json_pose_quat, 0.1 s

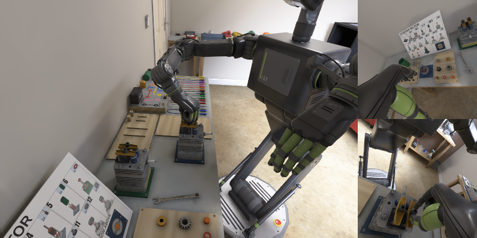R 442 -66 178, 0 0 -100, -74 68 0, 4, tips 15 33 125, 16 61 126, 6 43 74, -10 40 66, -21 39 59. L 405 345 339, 0 0 -100, -100 0 0, 96, tips 15 12 123, 21 -106 124, 4 -106 125, -13 -107 122, -28 -104 102. Base. Camera 780 530 652, -36 -74 -56, -90 43 2
{"right": {"position": [0.442, -0.066, 0.178], "rotation": [0.000, 0.403, -0.915, -0.002], "gripper": 0.004, "thumb": [0.015, 0.033, 0.125], "index": [0.016, 0.061, 0.126], "middle": [0.006, 0.043, 0.074], "ring": [-0.010, 0.040, 0.066], "little": [-0.021, 0.039, 0.059]}, "left": {"position": [0.405, 0.345, 0.339], "rotation": [0.002, 0.707, -0.707, 0.000], "gripper": 0.096, "thumb": [0.015, 0.012, 0.123], "index": [0.021, -0.106, 0.124], "middle": [0.004, -0.106, 0.125], "ring": [-0.013, -0.107, 0.122], "little": [-0.028, -0.104, 0.102]}, "base": [0.000, 0.000, 0.000]}

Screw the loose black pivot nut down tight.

{"right": {"position": [0.441, -0.066, 0.178], "rotation": [0.001, 0.387, -0.922, -0.002], "gripper": 0.000, "thumb": [0.015, 0.039, 0.124], "index": [0.016, 0.059, 0.125], "ring": [-0.010, 0.040, 0.065], "little": [-0.022, 0.039, 0.059]}, "left": {"position": [0.405, 0.344, 0.339]}}
